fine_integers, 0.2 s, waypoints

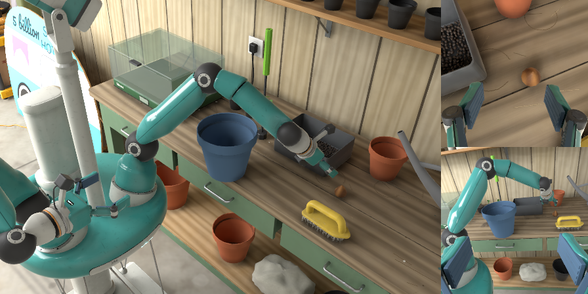R 384 -102 1267, -10 99 -7, 99 9 -8, 96. L 535 576 1024, 25 64 -73, 91 -41 -4, 72. Camera 1077 -462 1938, -56 57 -60, 71 70 0
38375,-10207,126731,-12277,-12481,-10475,9599,53465,57632,102409,-21751,-13800,-8227,7181

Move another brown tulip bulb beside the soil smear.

38349,-10203,126745,-12263,-12497,-10468,9600,56288,57546,100527,-21581,-14381,-8379,7181
